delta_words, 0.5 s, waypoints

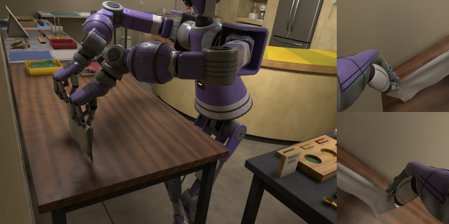R -339 388 911, -2 100 -1, -85 -2 -53, 0, tips 15 35 125, 24 49 125, 6 50 126, -10 44 55. L -227 387 732, -3 100 -2, 84 4 53, 0, tips 15 -33 126, 23 -47 124, 7 -48 126, -11 -43 56. Base. Camera 1409, 3 41 91, 100 -8 0

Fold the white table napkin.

R left 12 down 2 away 10 tipnear 3 tipleft 5t501514496i499494498m500495498r500499500 L left 14 down 2 away 10 tipnear 3 tipleft 5t501484495i499505498m499507496r500500500 B500499500
